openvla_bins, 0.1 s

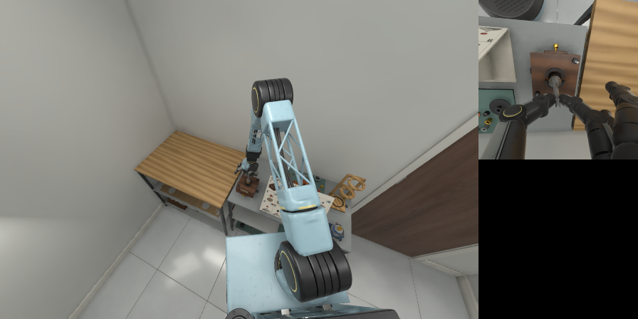R 70 108 1193, -4 57 82, -91 -36 20, 3, tips 0 -16 175, 30 95 176, 0 10 177, -30 97 176. Base. Camera 1187, 0 -64 -77

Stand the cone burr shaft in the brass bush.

128 131 130 128 128 128 0 128 128 128 128 128 128 128 128 128 128 128 128 128 128 128
